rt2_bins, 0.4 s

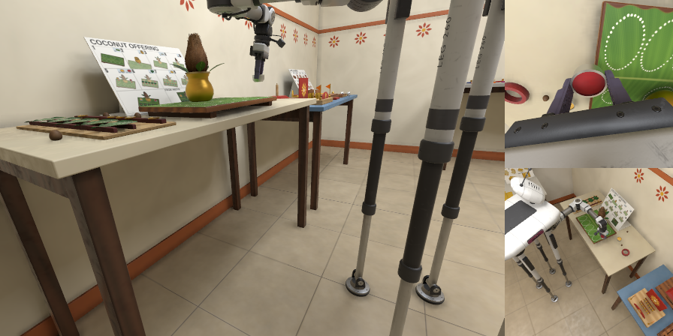R 552 -401 899, 16 -1 -99, 10 99 0, 52. Base. Camera 430 701 866, 14 -93 -33, -99 -14 -5

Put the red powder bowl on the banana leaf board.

0 200 147 113 128 129 130 157 128 128 128
